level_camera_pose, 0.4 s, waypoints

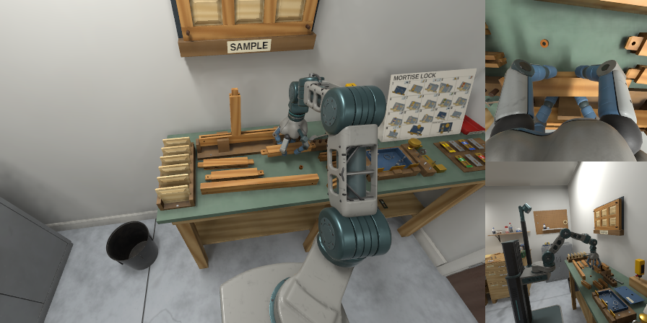R 194 633 636, 0 100 0, -83 -1 55, 52, tips 0 -36 156, 35 0 157, 0 36 156, -35 0 156. Base. Head -9 49. Camera 655, 0 75 66, 100 0 0
R549658409500600500417499555052t500500500i500500500m500500500r500500500 B500500500 E500500

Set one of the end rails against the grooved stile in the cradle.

R540654408498599511423492563037t500521492i465500482m500467483r534500483
